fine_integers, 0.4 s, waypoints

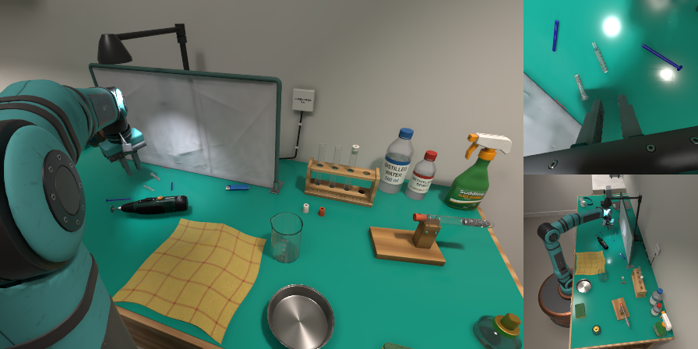R 531 378 922, 15 9 -99, -92 37 -11, 22. Camera 9 -238 1362, 78 28 -56, 33 -94 0
53078,37821,92176,-16780,24506,-195,2180

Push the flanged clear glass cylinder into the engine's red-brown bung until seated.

55160,37304,91172,-16966,24957,-380,2180
